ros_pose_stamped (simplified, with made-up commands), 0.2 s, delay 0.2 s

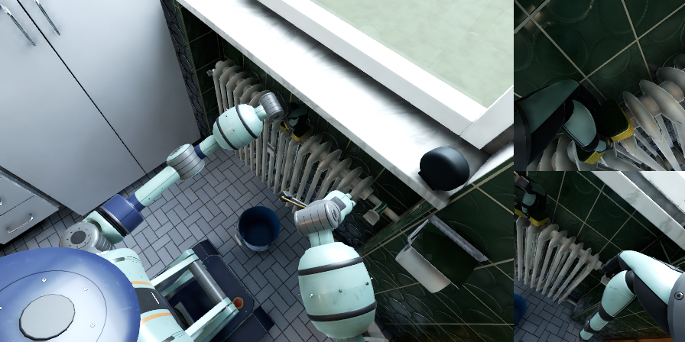R 570 -132 853, 0 0 -100, 100 0 0, 96, tips 15 -12 123, 21 106 124, 4 106 125, -13 107 122. L 796 179 732, 10 0 -99, -99 1 -10, 44, tips 15 -13 125, 21 -73 126, 4 -72 126, -13 -68 122. Camera 269 -204 1554, 31 36 -88, 75 -66 0
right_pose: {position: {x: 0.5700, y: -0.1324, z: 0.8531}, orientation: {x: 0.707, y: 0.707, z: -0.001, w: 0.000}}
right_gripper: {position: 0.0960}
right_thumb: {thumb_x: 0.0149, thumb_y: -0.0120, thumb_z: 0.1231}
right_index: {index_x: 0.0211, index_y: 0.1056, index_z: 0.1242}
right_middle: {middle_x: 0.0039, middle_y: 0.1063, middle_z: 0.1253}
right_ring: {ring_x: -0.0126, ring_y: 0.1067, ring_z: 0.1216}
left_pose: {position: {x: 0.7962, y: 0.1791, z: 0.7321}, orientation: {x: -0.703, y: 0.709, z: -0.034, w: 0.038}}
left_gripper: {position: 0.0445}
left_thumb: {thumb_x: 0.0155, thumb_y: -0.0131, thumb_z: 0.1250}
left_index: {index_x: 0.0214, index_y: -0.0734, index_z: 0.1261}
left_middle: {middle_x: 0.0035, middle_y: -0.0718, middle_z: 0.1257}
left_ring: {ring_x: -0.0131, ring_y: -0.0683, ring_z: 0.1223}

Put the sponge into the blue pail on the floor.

right_pose: {position: {x: 0.5701, y: -0.1323, z: 0.8530}, orientation: {x: 0.707, y: 0.707, z: 0.000, w: 0.000}}
left_pose: {position: {x: 0.7617, y: 0.1796, z: 0.7501}, orientation: {x: -0.703, y: 0.709, z: -0.035, w: 0.038}}
left_gripper: {position: 0.0295}
left_thumb: {thumb_x: 0.0151, thumb_y: -0.0210, thumb_z: 0.1237}
left_index: {index_x: 0.0214, index_y: -0.0704, index_z: 0.1257}
left_middle: {middle_x: 0.0036, middle_y: -0.0702, middle_z: 0.1254}
left_ring: {ring_x: -0.0129, ring_y: -0.0656, ring_z: 0.1218}
